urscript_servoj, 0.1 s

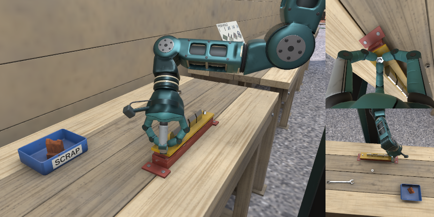R joints 7 0 91 39 -97 83, 371 31 45, 0 0 -100, 5 -100 0, 14, tips 0 -16 136, 13 8 136, -13 7 136. Torso joints 815. Base. Camera 301 563 389, 13 -91 -40, -99 -15 1
servoj([0.1307, 0.0004, 1.5852, 0.6863, -1.6966, 1.4413])
rq_move(231)
set_thumb([0.000, -0.016, 0.136])
set_index([0.013, 0.008, 0.136])
set_middle([-0.013, 0.007, 0.136])
set_torso([0.815])
set_base([0.000, 0.000, 0.0000])

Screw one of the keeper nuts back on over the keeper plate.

servoj([0.1236, 0.0235, 1.5580, 0.6764, -1.7602, 1.3619])
rq_move(255)
set_thumb([0.000, -0.011, 0.133])
set_index([0.008, 0.005, 0.132])
set_middle([-0.008, 0.004, 0.131])
set_base([0.000, 0.000, 0.0001])
